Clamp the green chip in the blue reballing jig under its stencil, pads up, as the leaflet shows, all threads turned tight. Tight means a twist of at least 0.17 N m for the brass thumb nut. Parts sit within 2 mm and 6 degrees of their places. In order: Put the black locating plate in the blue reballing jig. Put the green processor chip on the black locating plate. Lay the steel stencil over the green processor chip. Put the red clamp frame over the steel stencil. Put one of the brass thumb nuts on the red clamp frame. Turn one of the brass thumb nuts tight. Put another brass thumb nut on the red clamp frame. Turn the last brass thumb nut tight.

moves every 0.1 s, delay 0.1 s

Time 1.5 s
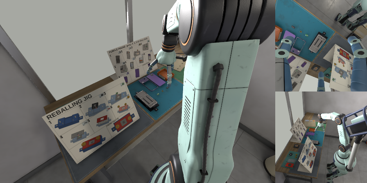C546 R534606381500600500427500431142t500418647i571541647m429541647e530514300

hold
R500500500500507500500
R500500500500518500500
R500500500500531500500
R500500500500543500500
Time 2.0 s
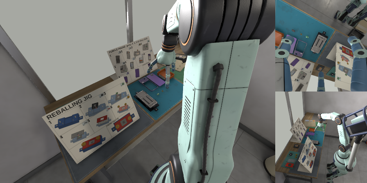C546 R534606381500600500416500446142t500418647i571541647m429541647e530514300

R500500500500549500500
R500500500500552500500
R500500500500552500500
R500500500500552500500
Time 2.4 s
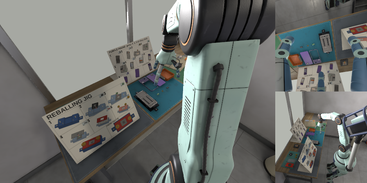C546 R534606381500600500404500527142t500418647i571541647m429541647e530514300

R500500500500544500500
R500500500500534500500
R500500500500522500500
hold
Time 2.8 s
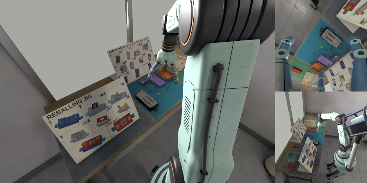C546 R534606381500600500429500570142t500418647i571541647m429541647e530514300

hold
R500500500500498500500
R500500500500489500500
R500500500500480500500
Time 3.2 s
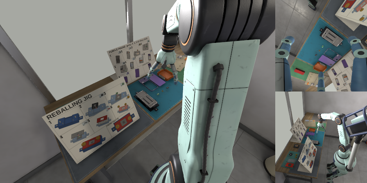C546 R534606381500600500429500571142t500418647i571541647m429541647e530514300

R500500500500476500500
R500500500500476500500
R500500500500485500500
hold
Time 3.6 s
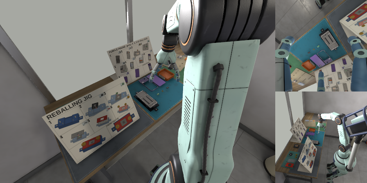C546 R534606381500600500409500542142t500418647i571541647m429541647e530514300

hold
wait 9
B501500499
B509500494
B522499486
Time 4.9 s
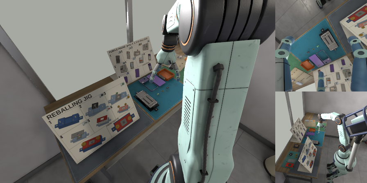C546 R534606381500600500409500542142t500418647i571541647m429541647e530514300

B531499482
B528499484
B514499491
hold
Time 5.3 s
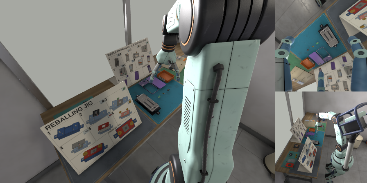C547 R534606381500600500409500542142t500418647i571541647m429541647e531514298

hold
hold
hold
hold
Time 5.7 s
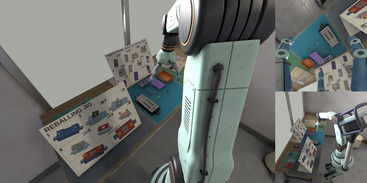C546 R534606381500600500409500542142t500418647i571541647m429541647e530514300

hold
hold
hold
hold
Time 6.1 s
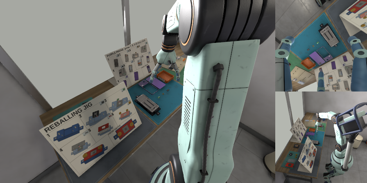C546 R534606381500600500409500542142t500418647i571541647m429541647e530514300

R493499499500496500500t500512500i490494500m510494500
R484497498500492500500
R471495497500486500500t500511500i491495500m509495500
R458493496500480500500t500507499i491495499m509495499
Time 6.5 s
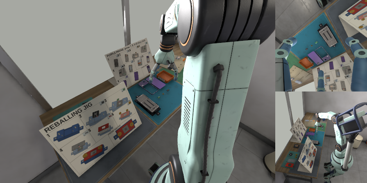C546 R531605381500600500407500537130t500427647i563536647m437536647e529514299

R449492495500475500500t500506500i491495500m509495500
R444492495500473500500t500505500i491495500m509495500
R442493495500472500500t500506500i490494500m510494500
R441495494499472501500t500507500i490494500m510494500
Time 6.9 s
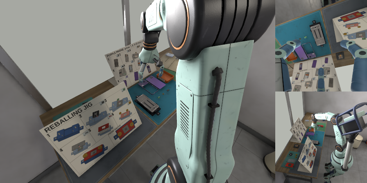C546 R507601378501600501400501497107t500436647i552530647m448530647e523514297

R442497494499472501500t500508500i490494500m510494500
R443500494499473501500t500508500i496498500m504498500
R442501494500473501500t500508500i496498500m504498500
R441501494500473501500t500508500i497498500m503498500
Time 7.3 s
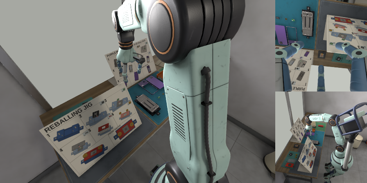C546 R485600376501600500408501461087t500444647i543525647m457525647e518516299

R442500494500474501500t500508500
R442501495500475501500t500503500i491495499m509495499
R444505495499476501500t500503500i499499500m501499500
R446510495499477501500t500507499i491495498m509495498
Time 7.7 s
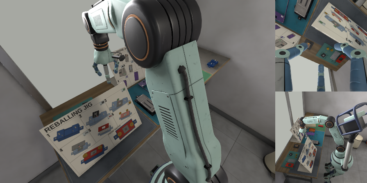C546 R456601373501600500434501425073t500453647i537522647m462522647e505523306

R448519495500477501500t500502500i503502500m497502500
R453527495500478501500
R458531495500480501500
R466530497500484501500
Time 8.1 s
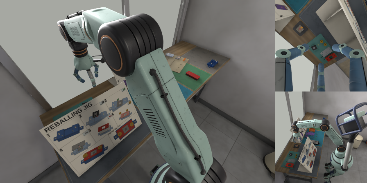C546 R437608371501600499460500409070t500456647i537521646m463521646e495531310

R476523498500488501500
R485515499500493501500
R493507499500497501500
hold
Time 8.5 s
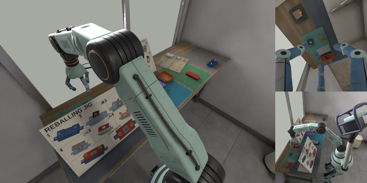C546 R425618370501600499477499403075t500455647i539523646m461523646e487539313

hold
hold
B503498500
B513494500
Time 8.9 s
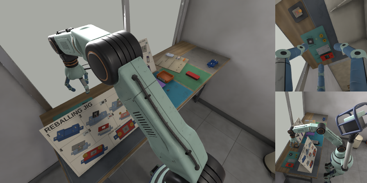C546 R425618370500600499478499402075t500455647i539523646m461523646e487539313

B522490500
B523490500
B513494500
hold
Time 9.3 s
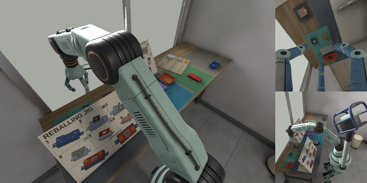C547 R425619369500600499478499402075t500455647i539523646m461523646e487539312

hold
hold
hold
hold
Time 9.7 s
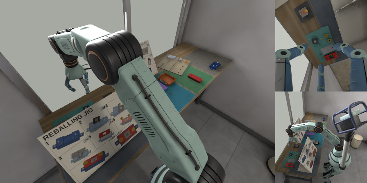C546 R425618370500600499478499402075t500455647i539523646m461523646e487539313

hold
hold
hold
hold
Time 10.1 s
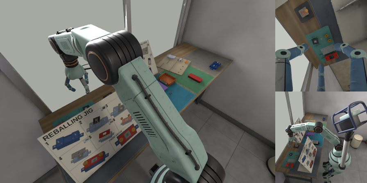C546 R425618370500600499478499402075t500455647i539523646m461523646e487539313

R498507503500501499500
R496516505501501498500
R492530510501502496500
R489541515501503495500
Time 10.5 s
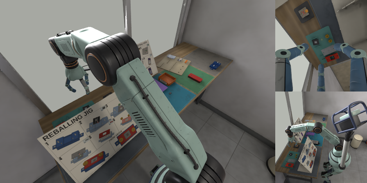C546 R423623371502600500477501403075t500455647i539523646m461523646e483544315

R487552518502504493500
R487555519503504493500
R487553518503503494500
R488546516503503494500
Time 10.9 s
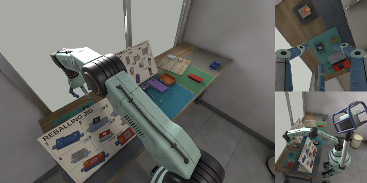C546 R419642378511599501472505404075t500455647i539523646m461523646e475561321

R491535512502503496500
R495522507501502498500
R498510503
R499503501501500500500
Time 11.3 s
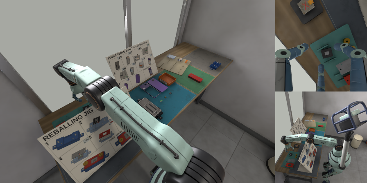C546 R415658383518598503469509405075t500455647i539523646m461523646e469584325

hold
hold
R501506501
R503514502
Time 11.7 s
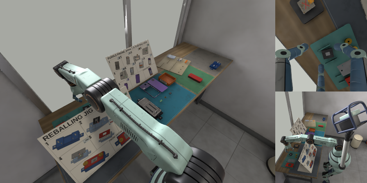C546 R415659384518598504469509405075t500455647i539523646m461523646e469585325

R504521503
R505523503
R503520501
R501514500
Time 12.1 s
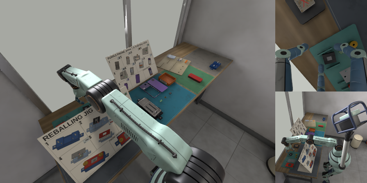C546 R417666385518598504469509405075t500455647i539523646m461523646e469588326

R500508500
R501504499
R502502497
R503501495
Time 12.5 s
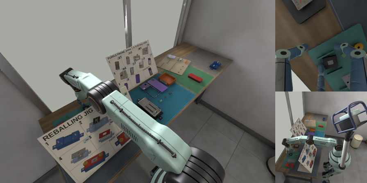C546 R417671385518598504469509405075t500455647i539523646m461523646e469589326

R503500494
R503499493500499500500
R502498495m501500500
R501497498
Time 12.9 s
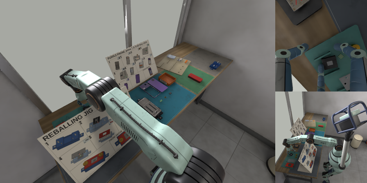C546 R418671382518598504469509405075t500455647i539523646m460523646e469583325

R500490500
R499482501
R499480501
R500483501
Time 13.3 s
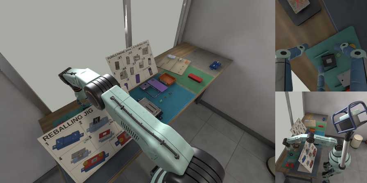C546 R419667382518598504470509405074t500455647i539523646m461523646e470580325

R500491500
R500497500
R500500500
hold
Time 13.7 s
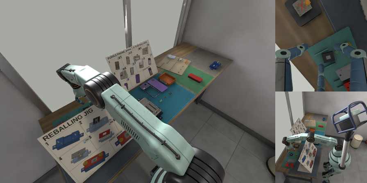C546 R418662382518598504470509405074t500455647i539523646m461523646e470578325

hold
R500500498500496500500
R500500496500490500500
R499499494500483501500
R499498492499476501500
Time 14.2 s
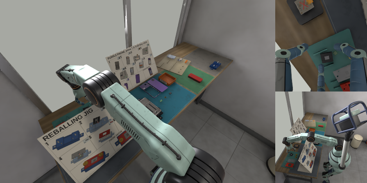C546 R418662381517598506480509403074t500455647i539523646m461523646e470575324

R500498489500469501500
R500498487500464500500
R500498488500466499500
R499498489501471499500
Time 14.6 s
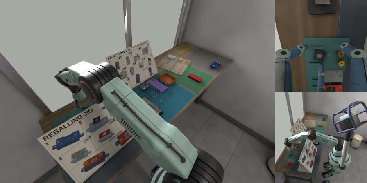C546 R418661376512598513527509404074t500455647i539523646m461523646e472565320

R500499493501480500500
R500499495500487500500
R500500498500494500500
hold
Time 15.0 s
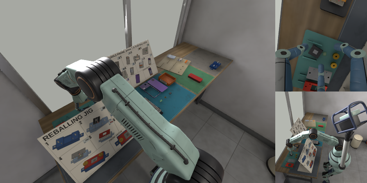C546 R418661373509598517552510415074t500455647i539523646m461523646e473559317

R500500500
hold
R500501500
R501506502
R502512503
R502517503500499499500
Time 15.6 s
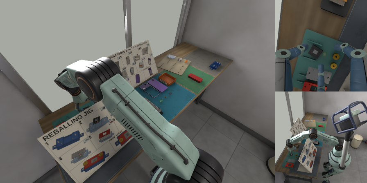C546 R418662374509598517552510415074t500455647i539523646m461523646e473559317

R502518503
R502516503500500500500
R501511501
R500506501
